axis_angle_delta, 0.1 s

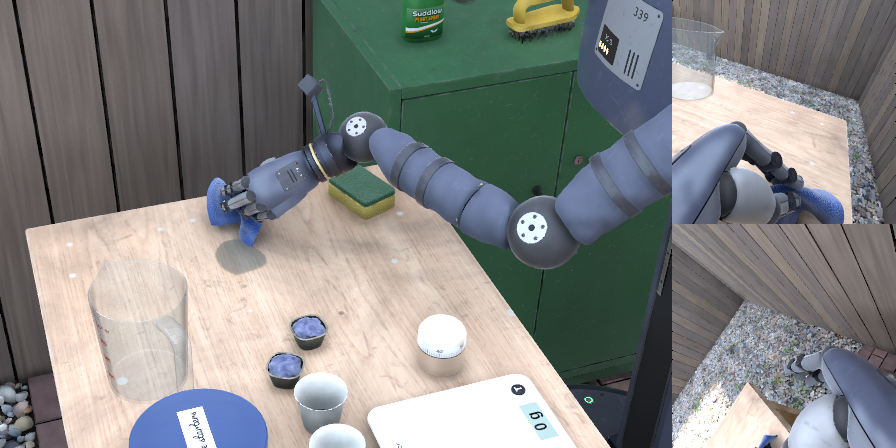R 428 -418 1233, 67 67 -33, 56 -74 -36, 96, tips 15 -12 123, 21 106 124, 4 106 125, -13 107 122, -28 104 102. L 640 -174 938, 49 -59 -64, -81 -58 -8, 0, tips 14 -36 126, 26 -49 125, 6 -54 125, -10 -43 56, -22 -42 51. Camera 944 1171 1893, -27 -76 -59, -95 32 1

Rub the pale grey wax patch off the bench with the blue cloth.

right position: 0.0 0.0 0.0
left position: 0.0 0.0 0.0; thumb: 0.2 -2.0 -0.7; index: -0.4 0.9 -0.3; middle: 0.0 0.6 -0.3; ring: 0.0 0.0 0.0; little: 0.0 0.0 0.0
